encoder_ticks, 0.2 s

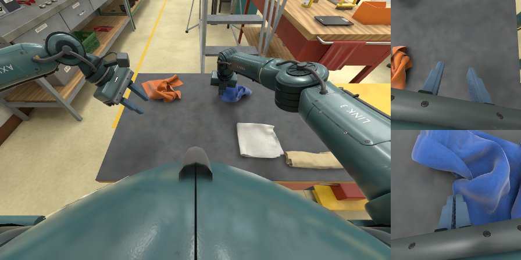R joints 81 1 -110 26 -86 60 37, 681 -128 817, 26 -4 -96, -17 -99 0, 3. L joints 84 61 -84 112 -76 65 -59, 441 171 969, 9 -50 -86, -95 21 -22, 41. Torso joints 382. Base. Head 0 54. Camera 102 0 1299, 58 0 -81, 0 -100 0
2966,2065,801,2341,1074,2736,2472,3,3005,2746,1088,3319,1180,2793,1376,41,382,0,0,2048,2049,2667

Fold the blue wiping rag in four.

3028,2153,791,2524,1054,2729,2545,6,2991,2754,1097,3306,1213,2779,1355,41,382,0,0,2048,2049,2667
